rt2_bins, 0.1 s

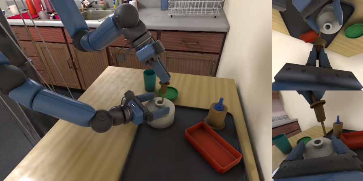R 645 90 91, 55 83 -12, 84 -55 0, 90. L 667 93 211, 58 0 -81, -24 96 -18, 14. Base. Camera 820 -355 512, -41 69 -60, 88 47 -6

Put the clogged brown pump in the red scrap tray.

0 129 128 130 128 128 128 11 138 126 130 103 132 155 236 128 128 128
